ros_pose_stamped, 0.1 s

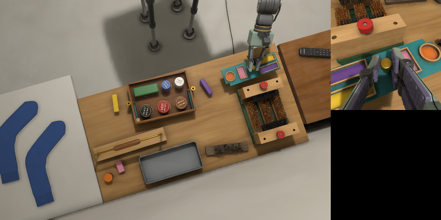R 665 144 893, 73 -29 -62, -38 -93 0, 19. Base. Camera 817 -311 1923, -10 4 -99, 34 94 0
pose: {position: {x: 0.6647, y: 0.1445, z: 0.8934}, orientation: {x: 0.883, y: -0.173, z: 0.429, w: 0.083}}
gripper: {position: 0.0187}
base: {forward: 0.0000, left: 0.0000, turn_left: 0.000}

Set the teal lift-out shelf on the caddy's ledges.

pose: {position: {x: 0.6664, y: 0.1012, z: 0.9271}, orientation: {x: 0.880, y: -0.179, z: 0.431, w: 0.086}}
gripper: {position: 0.0108}
base: {forward: 0.0000, left: -0.0001, turn_left: 0.000}
